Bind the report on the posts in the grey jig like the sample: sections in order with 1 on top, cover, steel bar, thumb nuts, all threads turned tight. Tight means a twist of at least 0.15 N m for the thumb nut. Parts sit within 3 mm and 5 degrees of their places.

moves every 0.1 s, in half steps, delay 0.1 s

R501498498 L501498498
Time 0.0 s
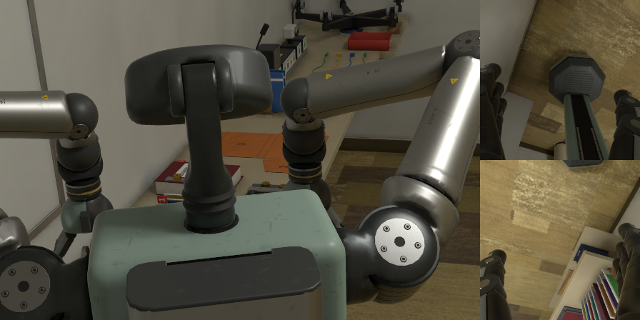C523 R522681572501600500401501490126t500425645i523574647m500574647r477574647e584587540 L425678561499600500599501511126t500576645i523426647m500426647r477426647e370585515

R501494498 L501494498
R501482498e498484501 L501482498e501484502
R499468498e497468503 L501468498e501468504
R499454496e497458503 L501454496e501458502
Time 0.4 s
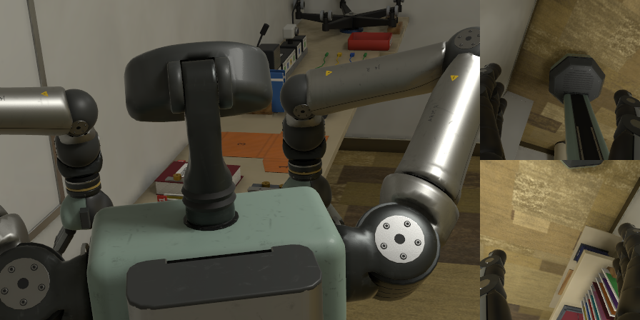C523 R522678573501600500401501490126t500425645i523574647m500574647r477574647e584586540 L425675561500600500599500511126t500576645i523426647m500426647r477426647e370583515

R501446496e498456499 L499448496e502456499
R501450498e498458499 L499450498e502458501
R501454498e498458501 L501454498e501458502
R501460498e497460503 L501460498e503460505
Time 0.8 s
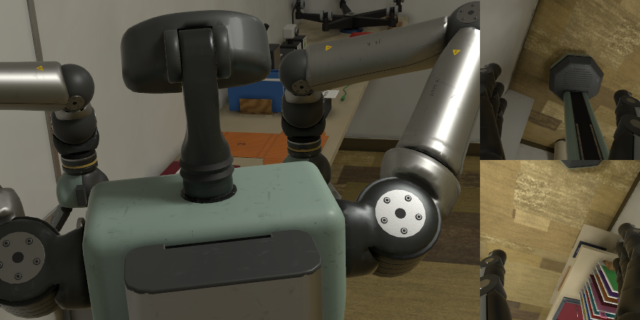C523 R522668572500600500401500490126t500425645i523574647m500574647r477574647e584576539 L425665561499600500599501511126t500576645i523426647m500426647r477426647e370574514

R501460498e497460503 L501460498e503460505
R501458498e497460503 L501458498e501460502
R501460498e497462503 L501458498e501460502
R501464498e497464503 L501464498e501462504
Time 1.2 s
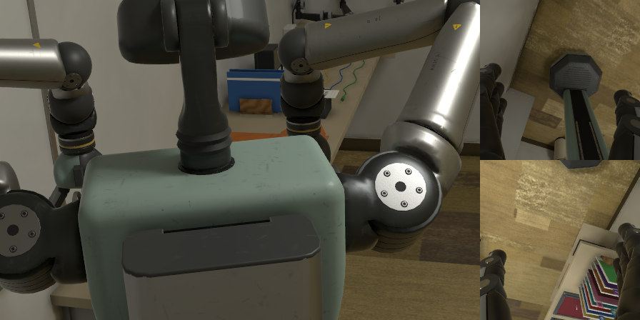C523 R522659572501600500401501490126t500425645i523574647m500574647r477574647e584567539 L425656561500600500599500511126t500576645i523426647m500426647r477426647e370565514

R501472498e498466508 L501474498e500468508
L501486498e500480506
R499496498 Le501496504
hold
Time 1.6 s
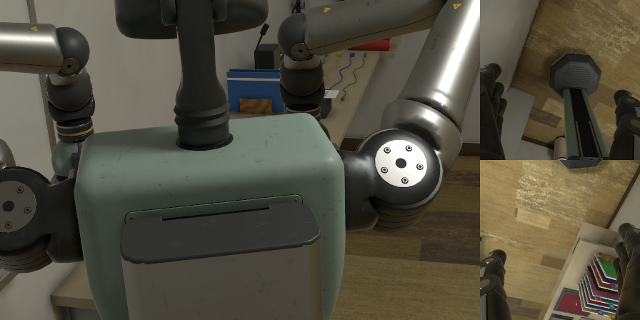C523 R522655573501600500401501490126t500425645i523574647m500574647r477574647e584560540 L425651561499600500599501511126t500576645i523426647m500426647r477426647e370558515

hold
R501498496 L499496496
R501498496
B500498501
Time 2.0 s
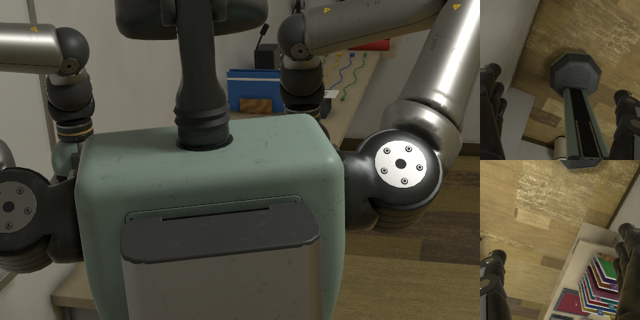C523 R522654572501600500401501490126t500425645i523574647m500574647r477574647e584560540 L425651561499600500599501511126t500576645i523426647m500426647r477426647e370558515

B501495503
B502491505
B503487507
B504483509
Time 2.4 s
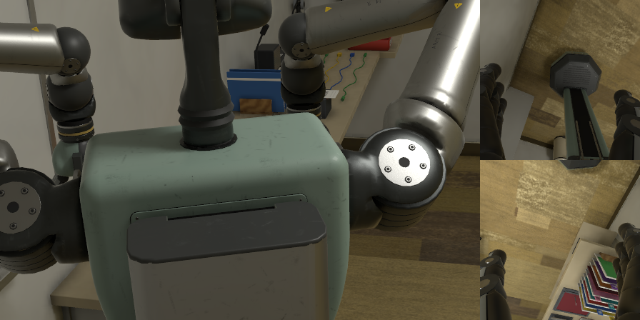C523 R522654574501600500401501489126t500425645i523574647m500574647r477574647e586560542 L426651561500600500599500512126t500576645i523426647m500426647r477426647e371558515

B505479511
B506476513
B507473516
B508469518
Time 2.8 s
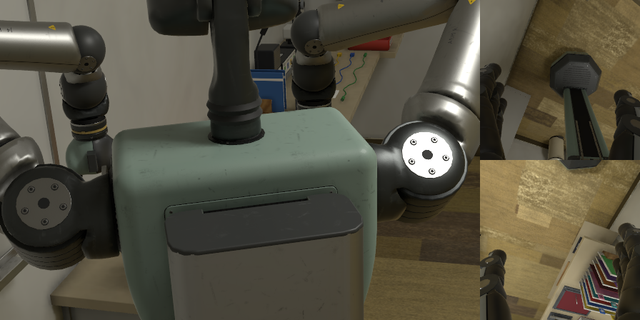C523 R528654578501600500401501485126t500425645i523574647m500574647r477574647e591560548 L432651562500600500599500516126t500576645i523426647m500426647r477426647e378558514

B509465519
B509462521
B510459523
B511456524
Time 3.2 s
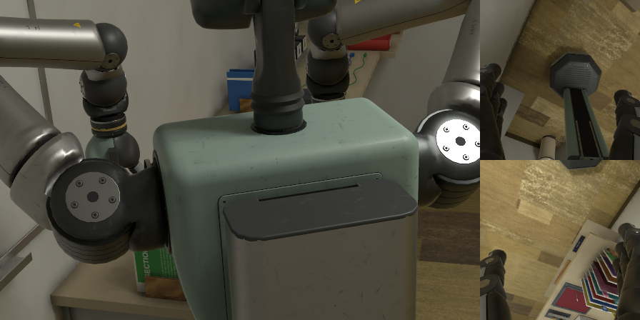C523 R535654586501600500402501479126t500425645i523574647m500574647r477574647e600560559 L440651565500600500598500522126t500576645i523426647m500426647r477426647e389558513

B513452526
B513450528
B514446530
B514444532
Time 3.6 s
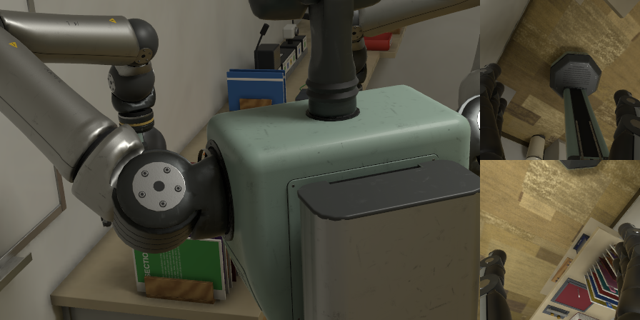C523 R545654598501600500404501471126t500425645i523574647m500574647r477574647e611560576 L452651569500600500596500529126t500576645i523426647m500426647r477426647e404558513

B515442533
B516440534
B517438534
B517435536
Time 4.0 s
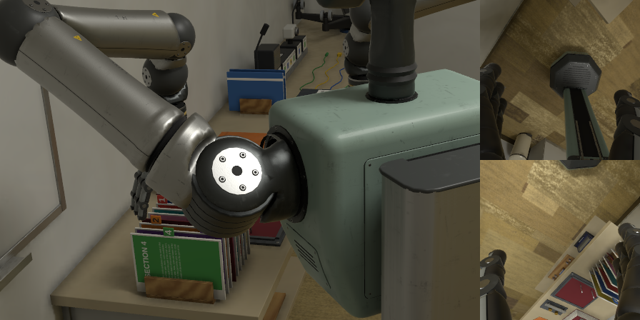C523 R555654613501600500408501462126t500425645i523574647m500574647r477574647e623560597 L466651574500600500592500539126t500576645i523426647m500426647r477426647e423558514

B517434537
B518432538
B519430539
B519431539
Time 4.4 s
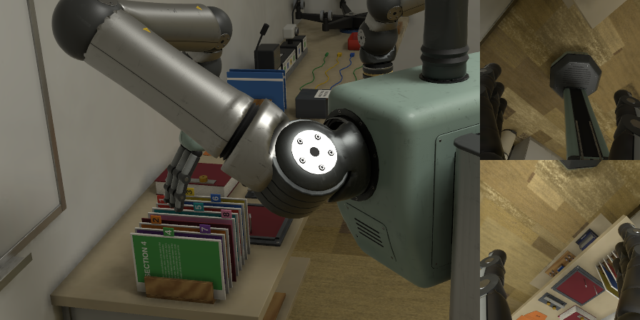C523 R565654631501600500413501451126t500425645i523574647m500574647r477574647e634560623 L480651583500600500587500549126t500576645i523426647m500426647r477426647e445558518

B520428541
B519428540
B519428540
B519428540
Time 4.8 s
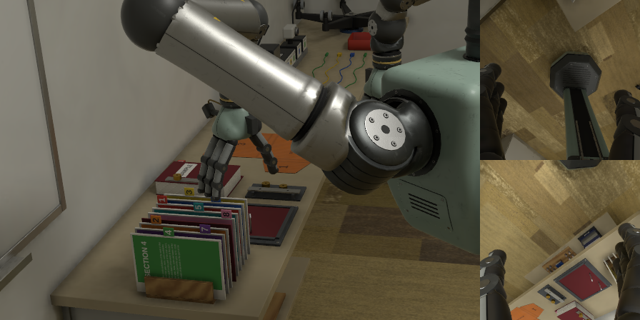C523 R573654653501600500419501441126t500425645i523574647m500574647r477574647e642560653 L495651594500600500580500559126t500576645i523426647m500426647r477426647e468558526

B520427541
B520426542
B520427541
B520426541
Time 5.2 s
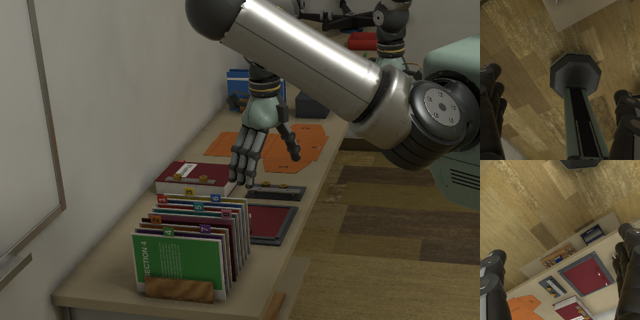C523 R578654674501600500427501432126t500425645i523574647m500574647r477574647e647560683 L508651607500600500572500569126t500576645i523426647m500426647r477426647e490558535

B519428540
B519429540
B519430540
B519432539
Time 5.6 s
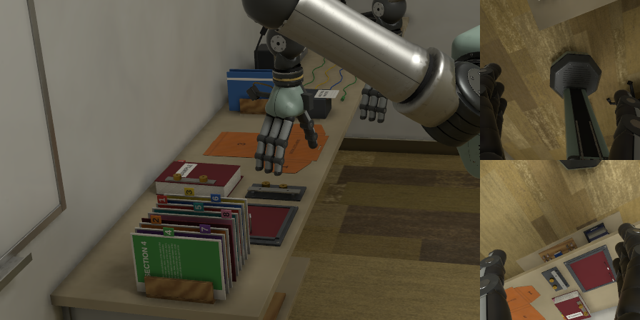C523 R581654697501600500436500423126t500425645i523574647m500574647r477574647e648560714 L520651621500600500563501577126t500576645i523426647m500426647r477426647e510558548

B518431538
B518433537
B517435536
B516438535
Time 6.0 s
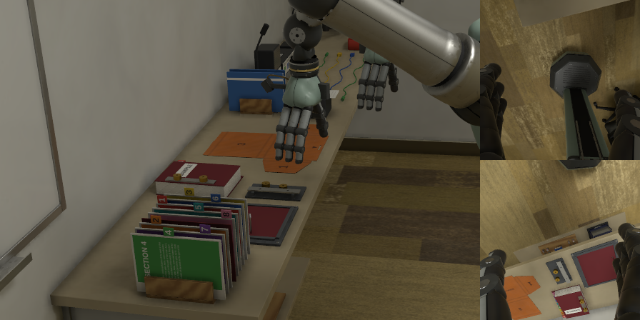C523 R581654718501600500445501416126t500425645i523574647m500574647r477574647e646560743 L529651636500600500554501584126t500576645i523426647m500426647r477426647e528558562

B516439534
B516442532
B515445531
B513448530
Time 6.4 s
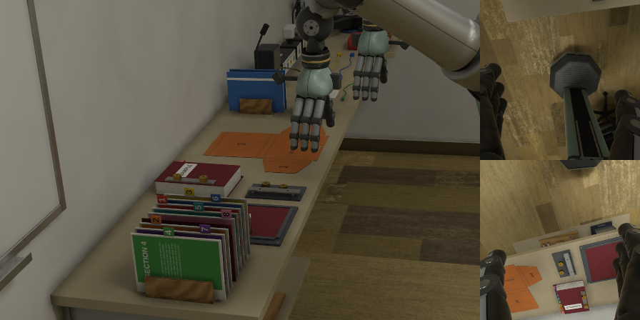C523 R579654737500600500454501411126t500425645i523574647m500574647r477574647e641560769 L535651649500600499545501589126t500576645i523426647m500426647r477426647e542558576

B513450528
B512453526
B511455525
B510459523
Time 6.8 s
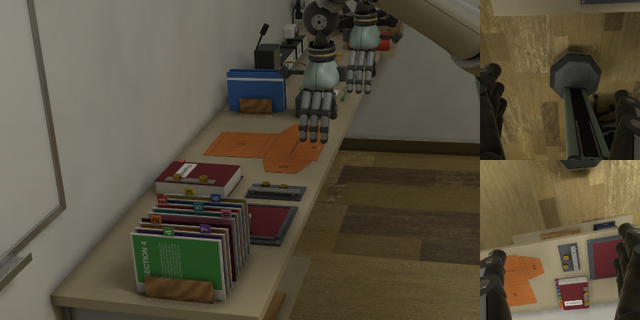C523 R575654752500600500462500408126t500425645i523574647m500574647r477574647e634560789 L540651661500600499538501593126t500576645i523426647m500426647r477426647e553558589

B510462521
B509465519
B507469518
B506473516
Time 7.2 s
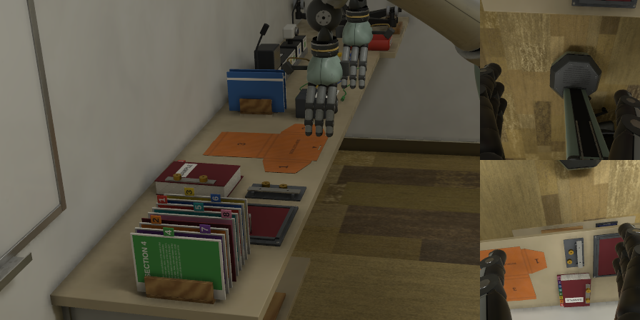C523 R572654763500600500468500405126t500425645i523574647m500574647r477574647e629560804 L542651670500600499532501595126t500576645i523426647m500426647r477426647e560558600

B506476513
B505479511
B504484509
B503487507
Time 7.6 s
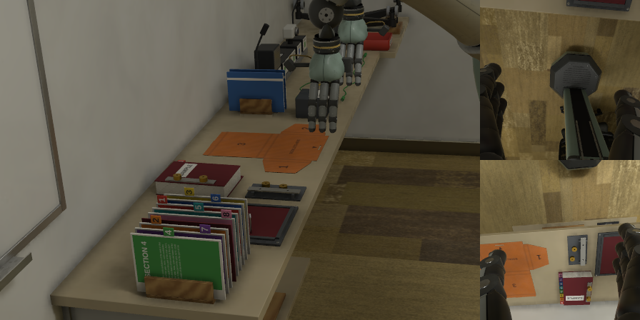C523 R570654769500600500471500404126t500425645i523574647m500574647r477574647e624560814 L544651676500600499528501596126t500576645i523426647m500426647r477426647e565558606

B502491505
B501495503
hold
hold
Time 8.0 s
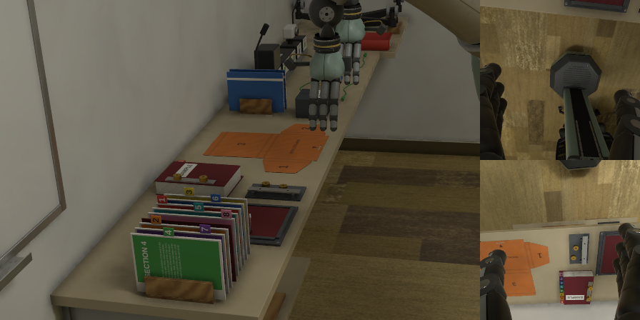C523 R569654772500600500473500404126t500425645i523574647m500574647r477574647e623560818 L544651678500600499527501596126t500576645i523426647m500426647r477426647e566558609

hold
hold
hold
hold
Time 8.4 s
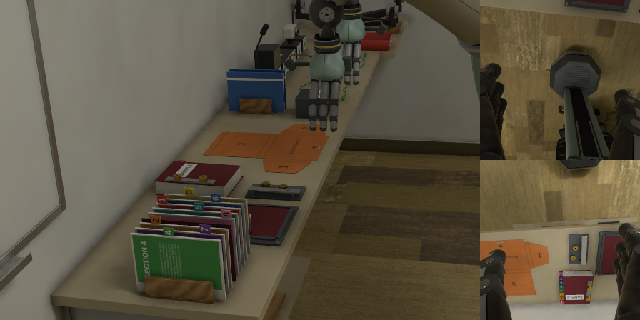C523 R569654771500600501473501404126t500425645i523574647m500574647r477574647e623560817 L544651677500600500527500596126t500576645i523426647m500426647r477426647e566558609

R499498498
R488494490498504501500
R473490478493510504500
R454488466490516505500e471518494
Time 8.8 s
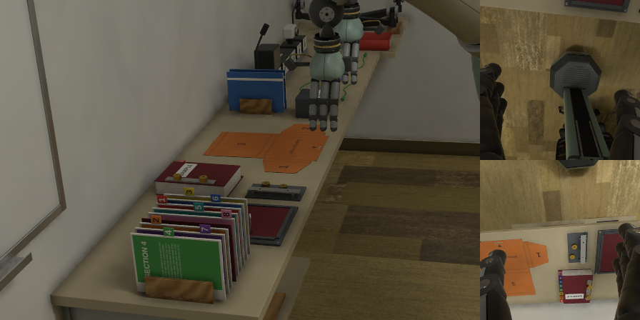C523 R567654770500600499470499404126t500425645i523574647m500574647r477574647e622560817 L544651677500600499527501596126t500576645i523426647m500426647r477426647e566558609

R438484455486522506500e460524488
R425480443480528505500e454528485
R414474431474532505500e447534480
R406468421470536504500e443544481
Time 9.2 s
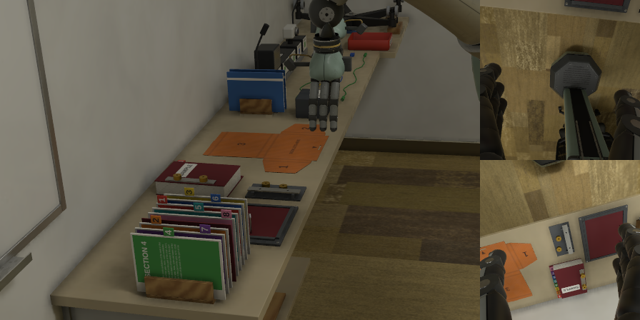C523 R552650759495599487454486412126t500425645i523574647m500574647r477574647e614564815 L544651677500600499527501596126t500576645i523426647m500426647r477426647e566558609

R404464416465540500500e442550479
R402464415459546496500e442558477
R405464420454548493500e445564476
R405464424450548487500e446570472
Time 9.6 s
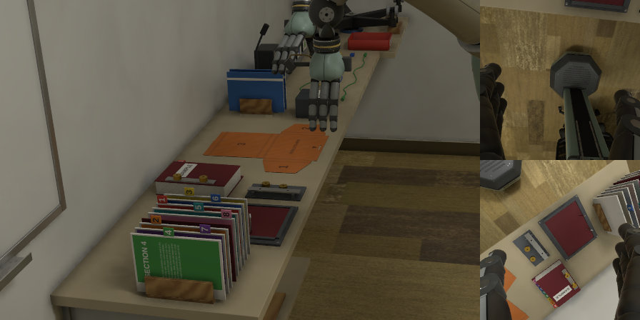C523 R530643740488592463429466438126t500425645i523574647m500574647r477574647e602574810 L544651677500600499527501596126t500576645i523426647m500426647r477426647e566558609

R409466434449548481500e452572471
R414472446448550477500e455574468
R421480458448548472500e462578472
R429490473450544471500e469574472
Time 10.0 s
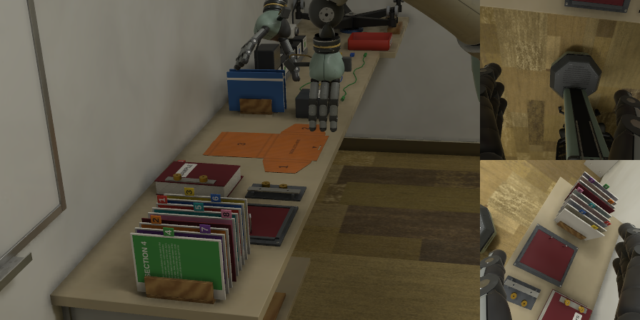C523 R510636726483576437408464482126t500425645i523574647m500574647r477574647e591589803 L544651677500600500527500596126t500576645i523426647m500426647r477426647e566558609

R440500485455538470500e474568474
R450506494460534472500e481562474
R459510498466530473500
R470512502473522478500
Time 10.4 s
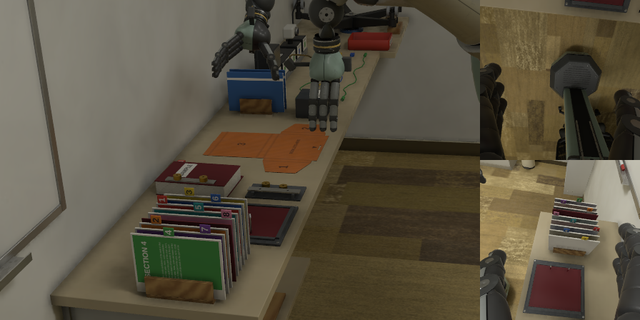C523 R496636723478557421402486517126t500425645i523574647m500574647r477574647e586604798 L544651677500600500527501596126t500576645i523426647m500426647r477426647e566558609

R481510501480516484500
R489506501486510490500
hold
hold
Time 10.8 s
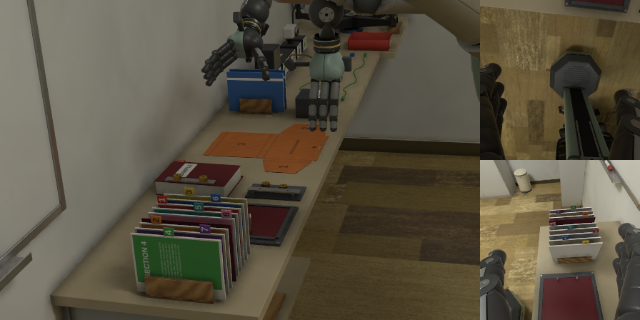C523 R492638723476549416404501528126t500425645i523574647m500574647r477574647e585610795 L544651677500600500527500596126t500576645i523426647m500426647r477426647e566558609

R504498499
hold
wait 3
R508496500
hold
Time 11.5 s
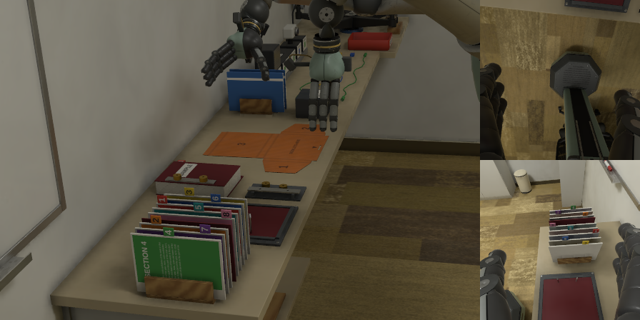C523 R492638723476548416404500528126t500425645i523574647m500574647r477574647e585610795 L544651677500600500527500596126t500576645i523426647m500426647r477426647e566558609

hold
hold
L491518487523498486500t500497500i500503500m500503500r500503500
L479538471543498473500t500494500i500506500m500506500r500506500
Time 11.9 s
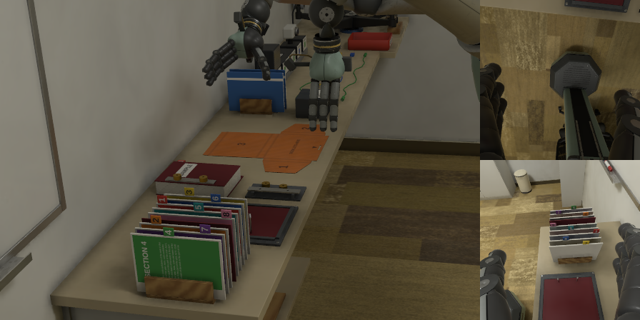C523 R492638723476548416404500528126t500425645i523574647m500574647r477574647e585610796 L544651677500600500527500596126t500576645i523426647m500426647r477426647e566558609

L474548459551494467500t500491500i500509500m500509500r500509500
L478546462550490465500t500490500i500510500m500510500r500510500e514608410
L482544468548484464500t500490500i500511500m500511500r500511500
L485542473546482465500t500492500i500511500m500511500r500511500
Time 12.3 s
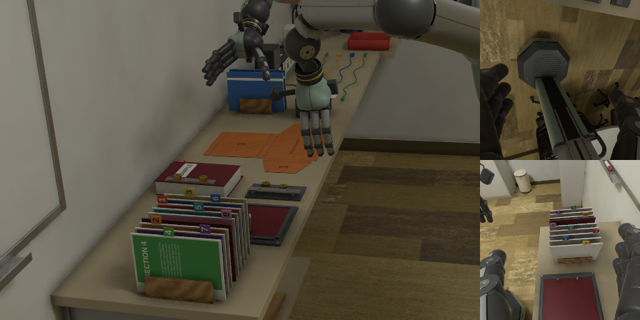C523 R492638722476549416404500528126t500425645i523574647m500574647r477574647e585611796 L539660671523591534518462591114t500567645i523435647m500435647r477435647e569579587

L487544473544478463500t500493500i500511500m500511500r500511500
L489542472542476462500t500494500i500511500m500511500r500511500e515580469
L489542472540472464500t500494500i500511500m500511500r500511500
L489544472538470463500t500493500i500511500m500511500r500511500
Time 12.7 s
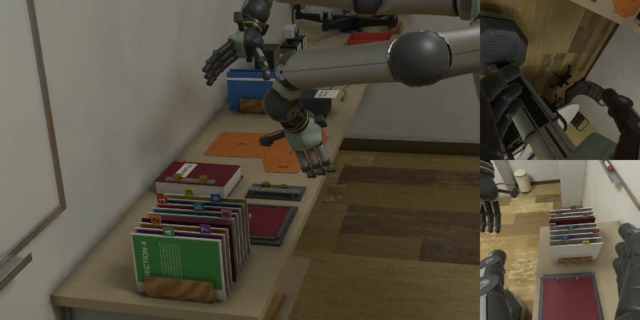C523 R492638723475549416404500528126t500425645i523574647m500574647r477574647e585611796 L537668667536570562493436576095t500560646i523447647m500447647r477447647e573596577

L491542472536468463500t500492499i500511500m500511500r500511500
L493540475533468464500t500491499i500512500m500512500r500512500
L494536477528468467500t500490500i500512500m500512500r500512500
L495532480524470469500t500490500i500512500m500512500r500512500
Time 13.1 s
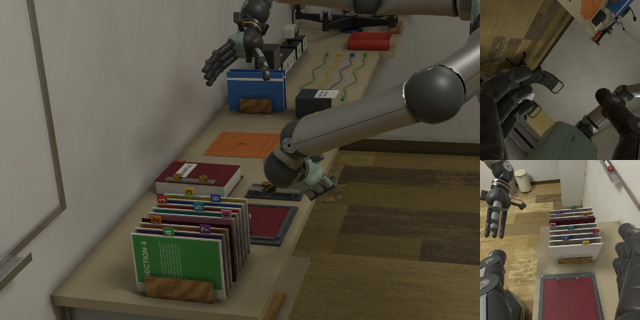C523 R492638722476549416404500528126t500425645i523574647m500574647r477574647e585611796 L533677661534534588455424547072t500551645i523461647m500461647r477461647e579610572

L494530484523470471500t500490500i500512500m500512500r500512500
L494528486520470473500t500490500i500512500m500512500r500512500
L496528486520470475500t500489500i500512500m500512500r500512500
L494528486520470475500t500489500i500512500m500512500r500512500
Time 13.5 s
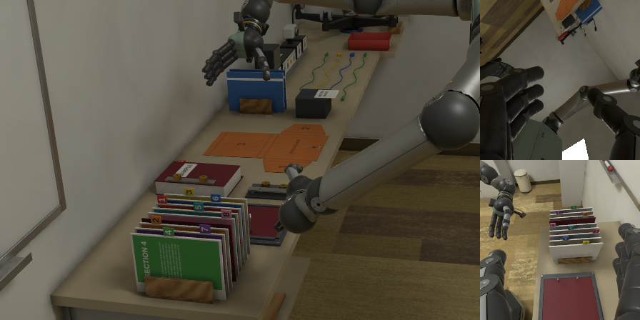C523 R492638722476549416404500528126t500425645i523574647m500574647r477574647e585611796 L531684657519512597430432522048t500541645i523475647m500475647r477475647e585621569

L493530488519468472500t500488500i500506500m500506500r500506500
L493530488519464472500t500487500i500506500m500506500r500506500
L489534488519460470500t500487500
L486536485520456466500t500487500
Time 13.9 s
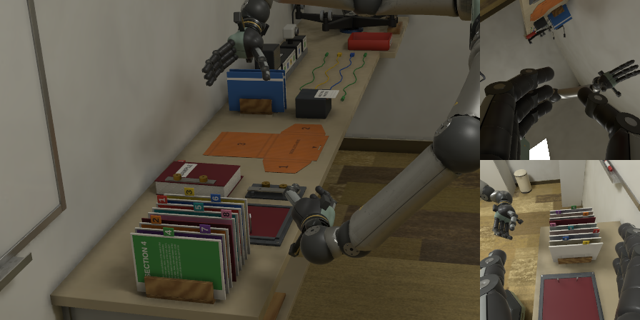C523 R492638722476549416404500528126t500425645i523574647m500574647r477574647e585611796 L527690654496497600415447495026t500529645i523484647m500484647r477484647e591632569

L482538484522450467500t500497499i500503499m500503499r500503499
L477538485520448468500t500489495i500507497m500507497r500507497
L474538488517448470500t500497500i500501500m500501500r500501500
L469538491515446471500t500496500i500499500m500499500r500499500
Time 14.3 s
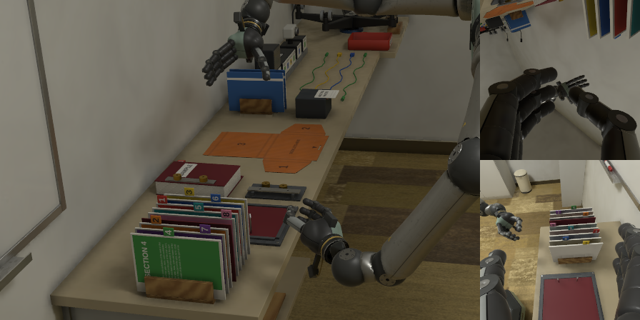C523 R492638722476549416404500528126t500425645i523574647m500574647r477574647e585611796 L522698650460488591414472458012t500519644i523489646m500489646r477489646e598643570

R504498501 L465538492512444474500t500499502i500497501m500497501r500497501e511530514
L461540491509444476500t500497499i500501499m500501499r500501499
L458540494504442478500t500489495i500506498m500506498r500506498
L455536497502442480500t500499500i500499500m500499500r500499500
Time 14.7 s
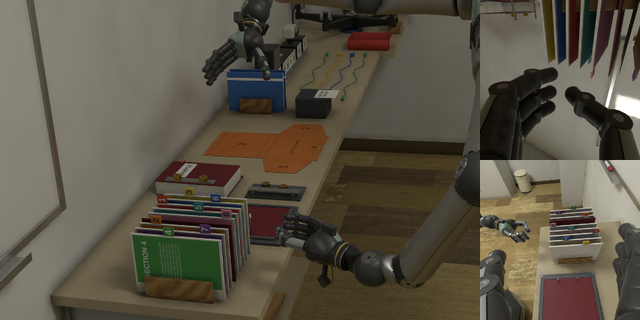C523 R492638722476549416404500528126t500425645i523574647m500574647r477574647e585610796 L513706646426492566434494425009t500515645i523488646m500488646r477488646e601650572

L458524502501462488500
L462512508499484496500
L466504511i500498501m500498501r500498501
L468500511
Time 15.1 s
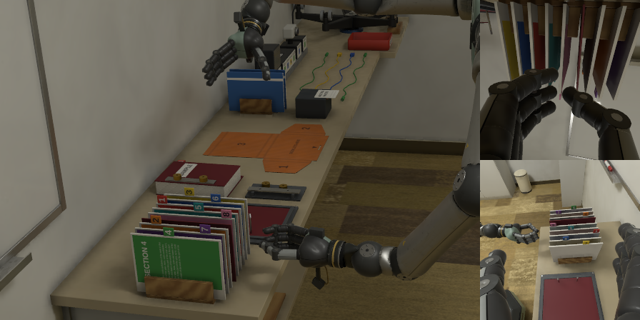C523 R492638723476549416404500528126t500425645i523574647m500574647r477574647e585610796 L503712645410499543457500410006t500513644i523488646m500488646r477488646e601657577

L481498509
hold
hold
hold
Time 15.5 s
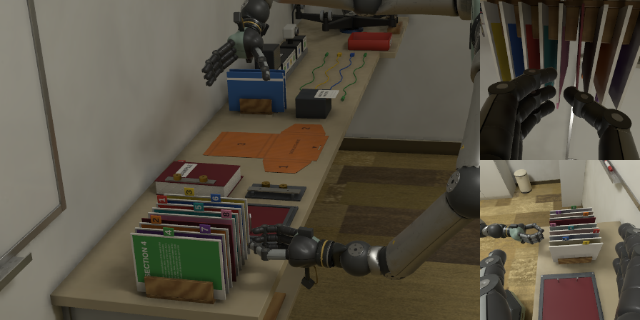C523 R492638722476549416404500528126t500425645i523574647m500574647r477574647e585610796 L498713647409500542458500409008t500513644i523488647m500488647r477488647e599659579

hold
hold
L504496501
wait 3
L484488512502500499500
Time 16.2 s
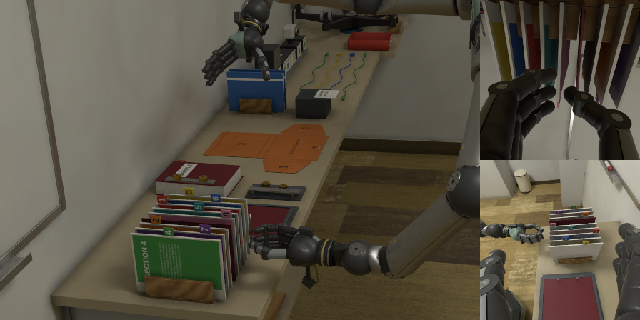C523 R492638722476549416404500528126t500425645i523574647m500574647r477574647e585610796 L498712647409500542458500409008t500513644i523488647m500488647r477488647e599658579

L467480522
L460478522502500499500
L463482518502500499500
L466488515
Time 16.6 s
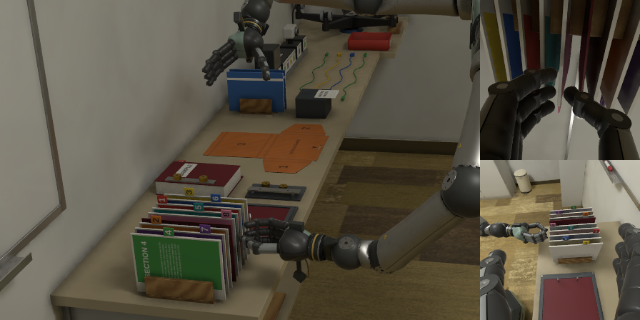C523 R492638722476549416404500528126t500425645i523574647m500574647r477574647e585610796 L492710650410500543457502410008t500513644i523488647m500488647r477488647e597659580

L474494511
L488498507
hold
hold
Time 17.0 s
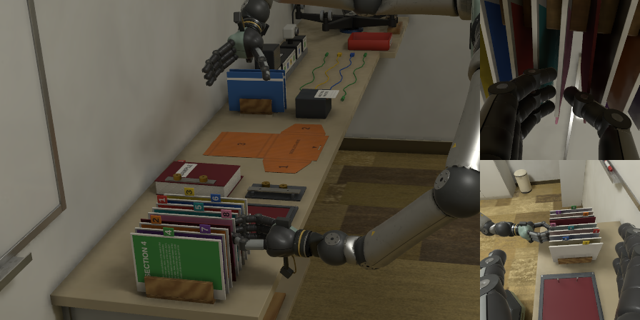C523 R492638722476549416404500528126t500425645i523574647m500574647r477574647e585610796 L486708652410500543457503410008t500513644i523488647m500488647r477488647e594660583

Lt500499501i500502500m500502500r500502500
Lt500496501i500505500m500505500r500505500
hold
Lt500495500i500505500m500505500r500505500
Lt500499500i500501500m500505500r500505500
